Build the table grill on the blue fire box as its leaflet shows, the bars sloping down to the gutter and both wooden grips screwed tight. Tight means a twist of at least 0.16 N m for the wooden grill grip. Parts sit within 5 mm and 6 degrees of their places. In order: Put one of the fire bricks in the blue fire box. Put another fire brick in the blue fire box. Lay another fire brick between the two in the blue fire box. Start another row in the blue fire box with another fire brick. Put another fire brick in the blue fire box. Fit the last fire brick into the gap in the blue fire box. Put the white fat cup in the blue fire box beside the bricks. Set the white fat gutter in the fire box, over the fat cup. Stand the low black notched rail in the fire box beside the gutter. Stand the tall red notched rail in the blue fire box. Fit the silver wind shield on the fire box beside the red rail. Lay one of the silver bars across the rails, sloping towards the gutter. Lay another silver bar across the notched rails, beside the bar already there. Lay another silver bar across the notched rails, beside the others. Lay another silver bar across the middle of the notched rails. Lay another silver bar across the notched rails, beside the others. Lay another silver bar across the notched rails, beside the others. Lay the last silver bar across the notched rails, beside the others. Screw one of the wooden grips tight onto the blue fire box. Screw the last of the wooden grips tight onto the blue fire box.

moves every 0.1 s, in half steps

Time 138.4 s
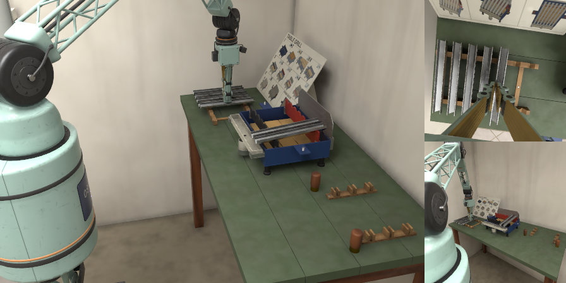C529 R512677675500600501520500402004e465510605

R515418467
R521422452
R530432436
R535442423
R537454415
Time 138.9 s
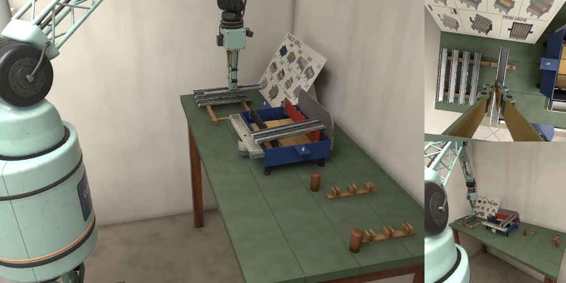C529 R518658661500600502520502402004e467491592

R539462409
R542470407496498500500
R542476407
R542478407
R541480406
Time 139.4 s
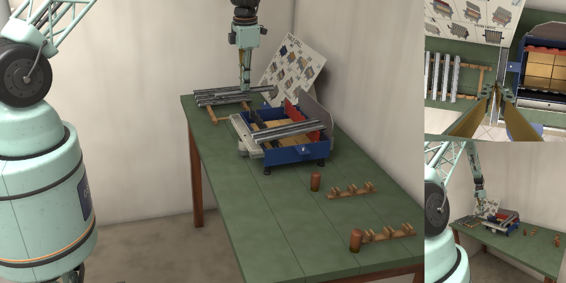C529 R529650636501600501521501402004e473480576

R541480406
R541480406
R543478405497498501500
R542478404
R543480405
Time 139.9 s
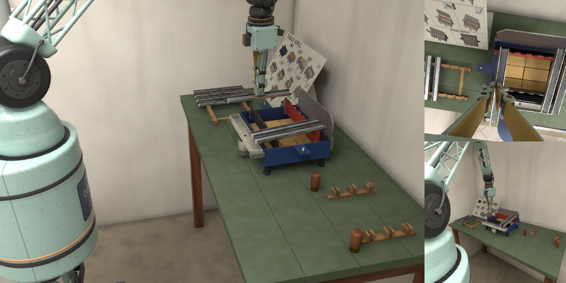C529 R540645610500600502522501402004e479472560

R541484406
R542490407497500498500
R541494406498500496500
R539508412499500495500
R533526422498500492500
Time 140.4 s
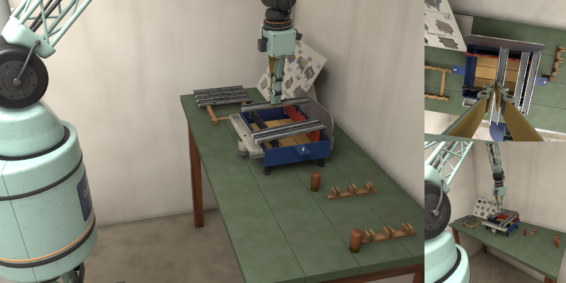C529 R551643585502600502522502402004e486467544

R525536450499500490500
R509536477499500490500
R500524496498500492500
R499510502
hold
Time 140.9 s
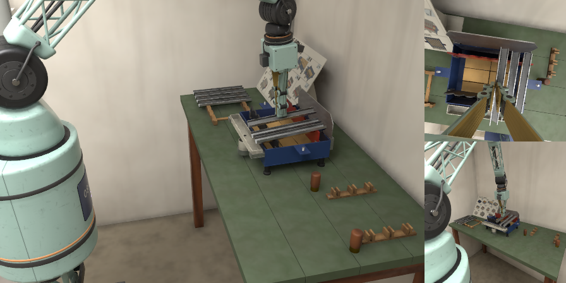C529 R554650578509600502522500402004e489469543

hold
hold
R500502500
R503508499
R503510499
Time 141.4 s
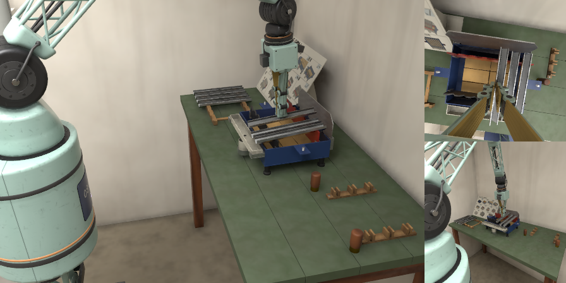C529 R555651578508600502522500402004e489470543

R502510501
R500510500
R500512500
R498510499
R500510500
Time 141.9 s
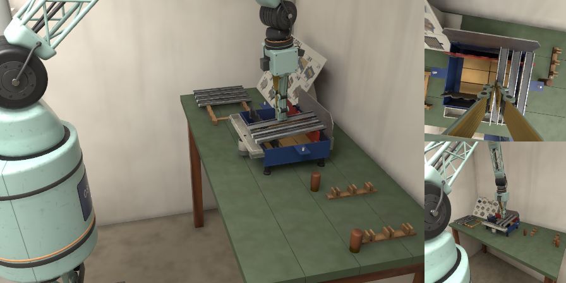C529 R555654578508600502522500402004e491472544

R500508500
R500508500
hold
hold
hold
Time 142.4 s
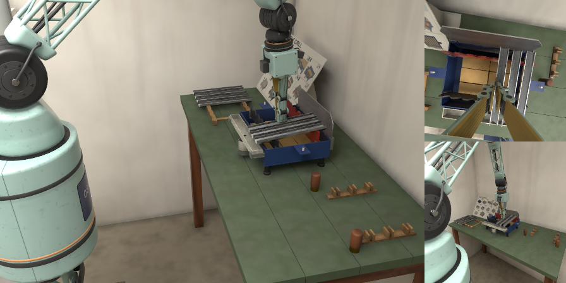C529 R555656578508600501522499402004e491473544

R500500500
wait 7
R500500500500500500510
R500500500500500500505
hold
hold
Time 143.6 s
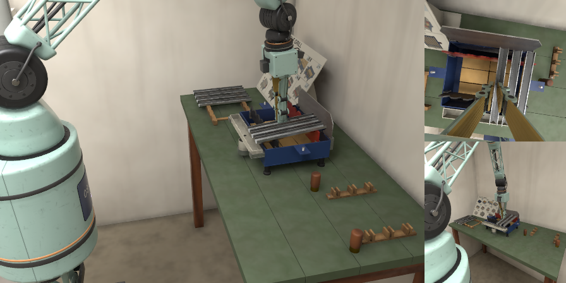C529 R555656578508600501522499402011e491473544

R500496500
R498478503500500504500
R495462513500500507500
R483458541498500511500
R471468571497500510500
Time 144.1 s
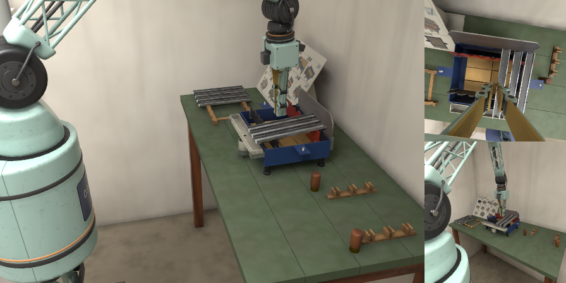C529 R553649581504600501522500402011e489470544

R464488595498500508500
R459506603
R458520605
R455524601501500503500
R458526600
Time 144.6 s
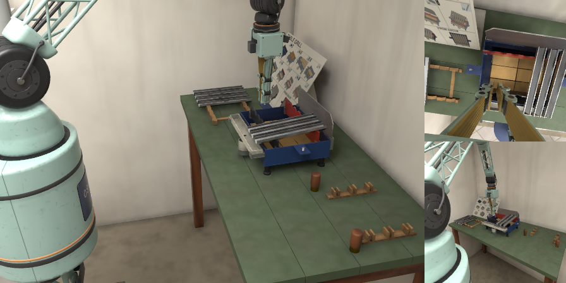C529 R542650608500600499522499402011e482476561

R458530600
R457528602503502499500
R458528600
R460528601
R460528601
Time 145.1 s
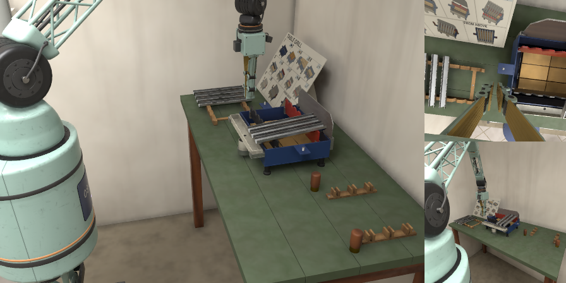C529 R531658635500600498521498402011e476486579

R458528600
R458530600
R458530600
R458530600
R461530600
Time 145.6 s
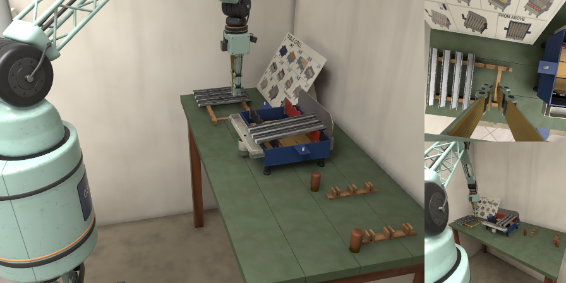C529 R520665663500600498520498402011e469499596

R461532600504502500500
R462536594
R465536584
R476536562
R487530534
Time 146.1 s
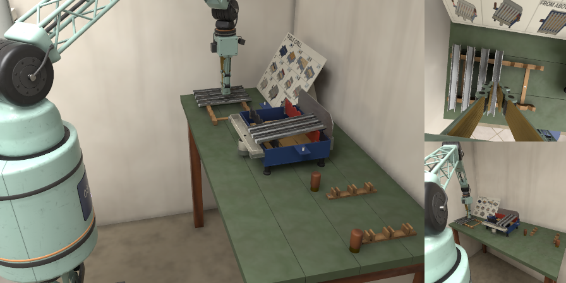C529 R510674686500600498519498402011e462516610

R495518513
hold
hold
R503498499503500499500
hold
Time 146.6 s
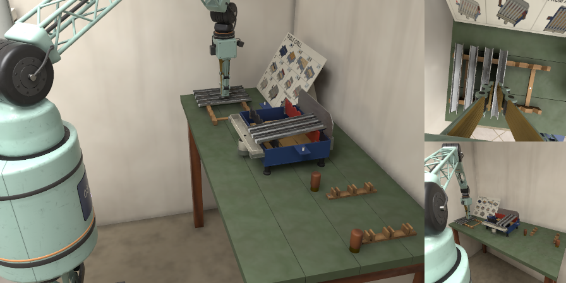C529 R510677688500600500520500402011e462517610

R501504498
R499518497500498500500
R498532499
R500534500
R500528500
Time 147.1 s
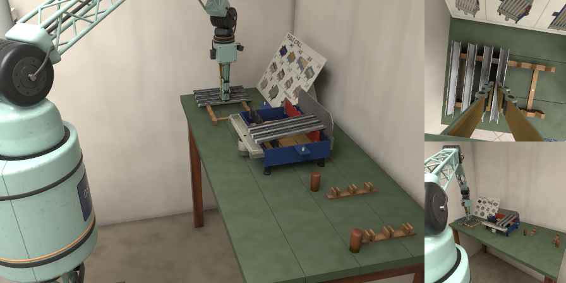C529 R510682687500600500520500402011e463520612

hold
hold
R500498500
hold
hold
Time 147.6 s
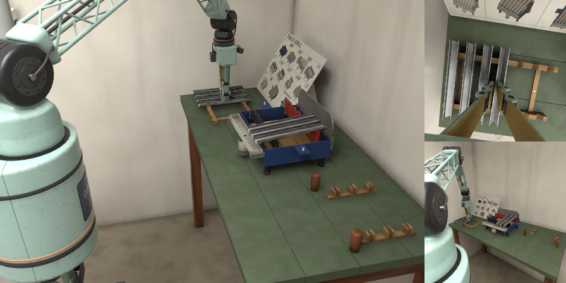C529 R510684687500600500520500402011e463521612

R500500500500500500489
hold
hold
hold
hold
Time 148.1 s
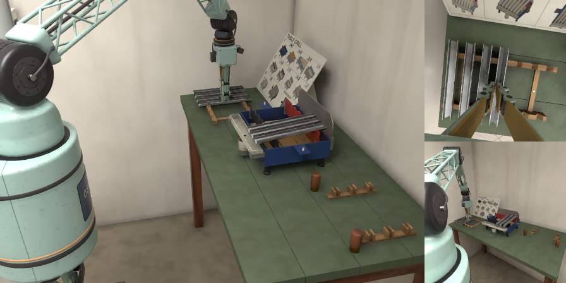C529 R510684687500600500520500402005e463521612

R499486502
R500466500
R507446483
R520434458
R531430435
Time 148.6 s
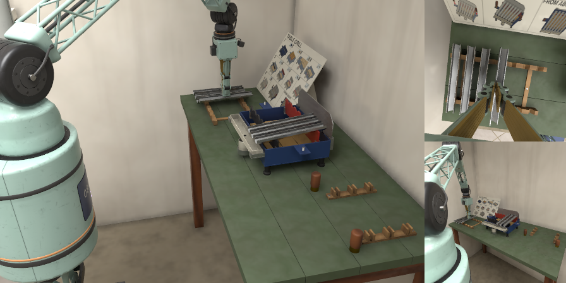C529 R512674683501600501521500402004e463512608

R535436419
R539448409
R539454405496498502500
R542458404
R543462402
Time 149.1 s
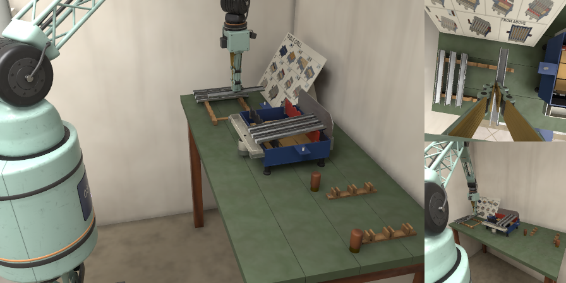C529 R522660659501600502522502402004e469493591

R543464402
R543464402
R543464402
R544464403
R543464402
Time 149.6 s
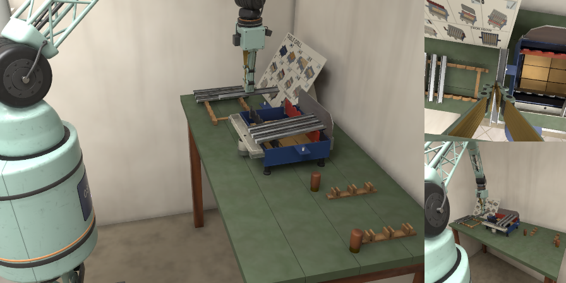C529 R533650633500600502522502402004e475480574

R543464402
R544466401
R545468399
R545474399497500498500
R545482399
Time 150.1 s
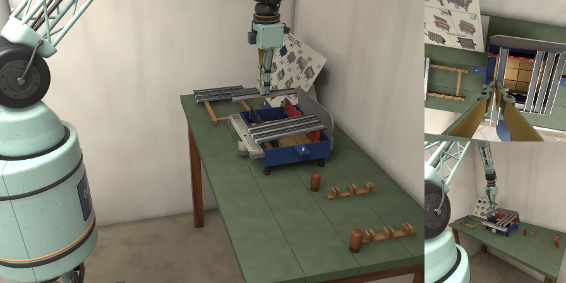C529 R545642606501600502522502402004e481470556

R541502406496498495500
R538526418498500492500
R526542443499500490500
R513546473499500490500
R502532492498500492500
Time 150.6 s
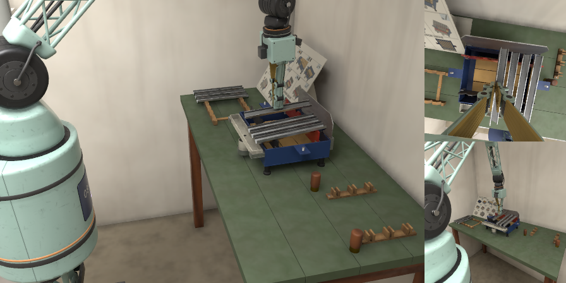C529 R553649587506600503522501402004e487470547

R500514500
hold
hold
hold
hold
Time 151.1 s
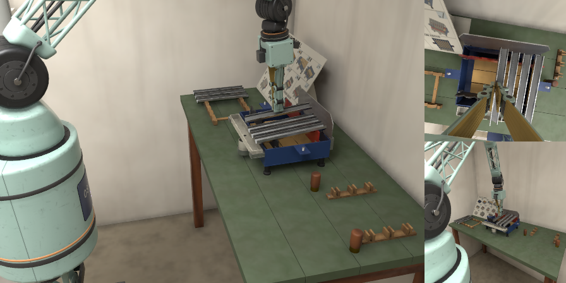C529 R553650587508600502522500402004e487471548

R500500500
R498504499
R497508501
R499512502
R500512500
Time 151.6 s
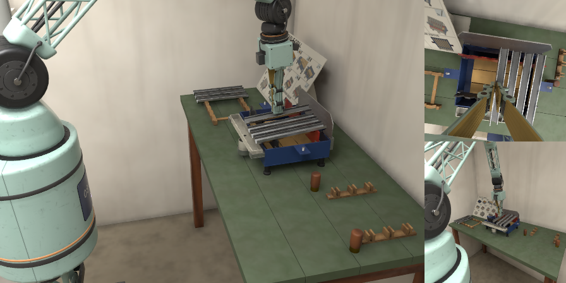C529 R553653588508600502522500402004e488472549

R500510500
R500508500
R500510500
R500510500
R500508500
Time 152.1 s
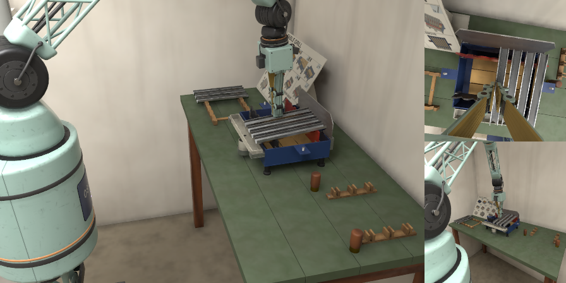C529 R553655587508600501522500402004e489474550

R500506500
hold
hold
hold
R500498500500500500500
hold
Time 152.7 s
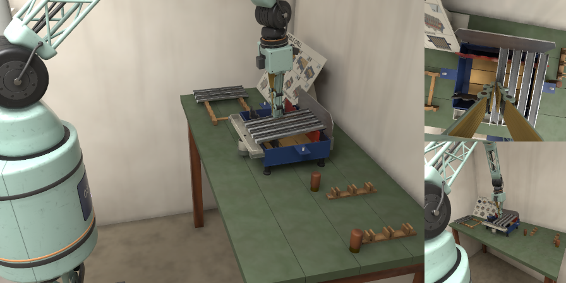C529 R553656587508600501522499402004e489474550

hold
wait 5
R500500500500500500510
R500500500500500500505
hold
hold
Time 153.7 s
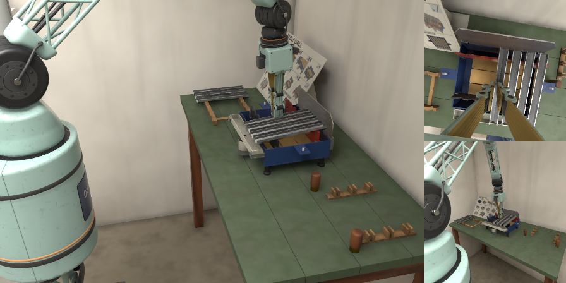C529 R553656587508600501522499402011e489474550

R500498500
R498484503500500504500
R495470513499500509500
R484470544498500511500
R470482575499500509500
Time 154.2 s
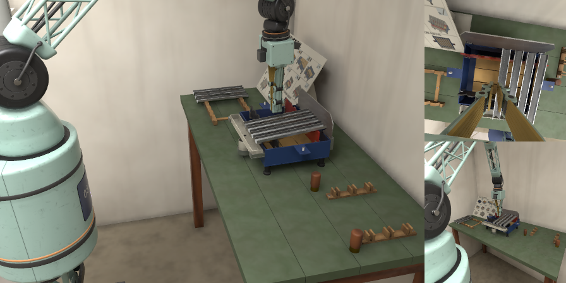C529 R551651591504600501522500402011e487473551

R461500595499500506500
R458510600498500503500
R459518603
R459522603502502501500
R458522600
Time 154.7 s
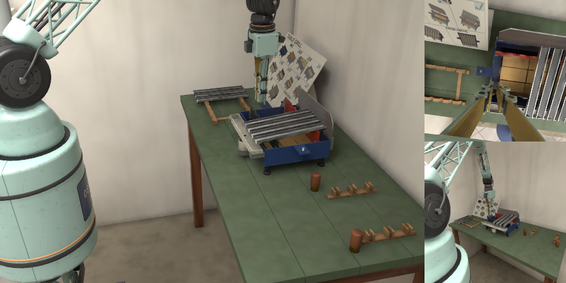C529 R540653618500600499521498402011e481480568

R458524600
R459526603
R460524601
R461524600
R458524600
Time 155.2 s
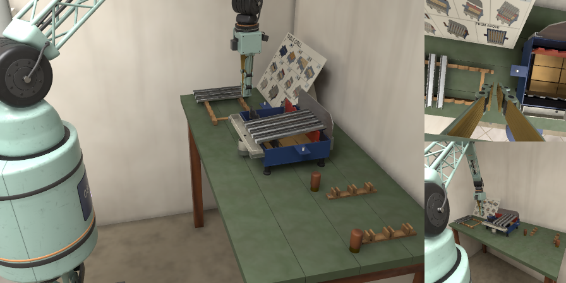C529 R529659646500600498521498402011e474491585

R460526601
R460526601
R460524601504502500500
R460526601
R461528600
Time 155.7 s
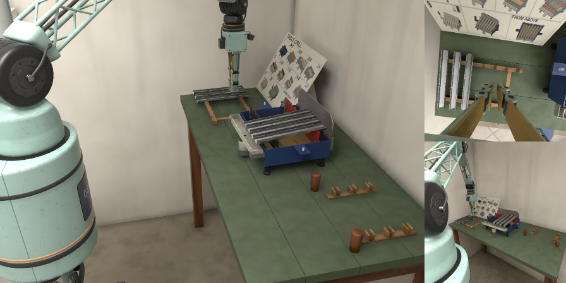C529 R518666673500600498520498402011e466505601

R459528599
R461530595
R467534589
R475536567
R484532539
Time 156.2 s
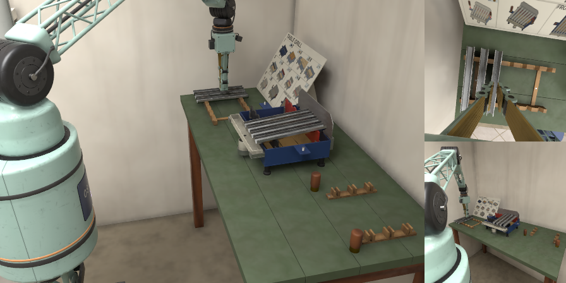C529 R508674697500600498520498402011e460523615

R494518518
hold
R503500499
hold
hold
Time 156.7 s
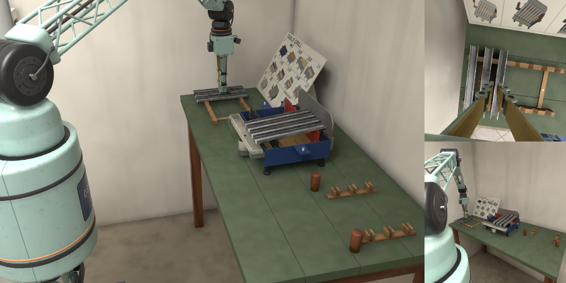C529 R507677699500600500520500402011e459524615

hold
R498516499
R499532497
R501538498
R500528500
